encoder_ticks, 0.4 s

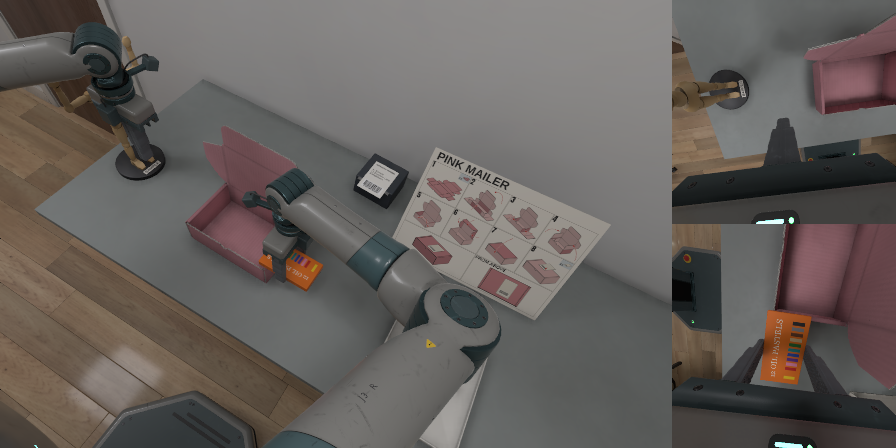R joints 72 24 -94 97 72 -81 -15, 574 -75 127, -1 0 -100, 100 -2 -1, 71. L joints 61 51 -63 102 73 -97 44, 595 334 221, 0 0 -100, -3 -100 0, 0. Torso joints 826. Base. Camera 239 -290 918, 51 19 -84, 48 -87 10
2865,2324,976,3148,2868,1130,1883,71,2742,2626,1327,3211,2876,948,2553,0,826,0,0,2048

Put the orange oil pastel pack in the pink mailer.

2867,2110,980,2931,2881,1127,1884,61,2742,2627,1327,3211,2877,948,2553,0,826,0,0,2048
